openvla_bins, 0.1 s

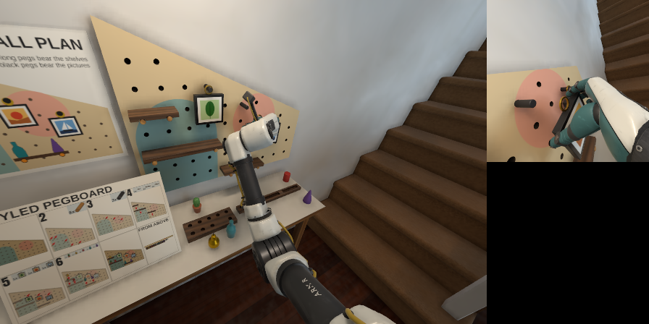R 52 -149 683, -38 -13 92, 87 -38 30, 90, tips 15 -7 124, 21 91 126, 4 105 125, -13 103 122, -27 93 108. Base. Head -30 27. Camera 645, 6 -83 -55

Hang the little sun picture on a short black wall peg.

122 123 124 125 126 129 203 128 128 128 128 128 128 128 128 128 128 128 128 128 128 128 128 128 128 128 128
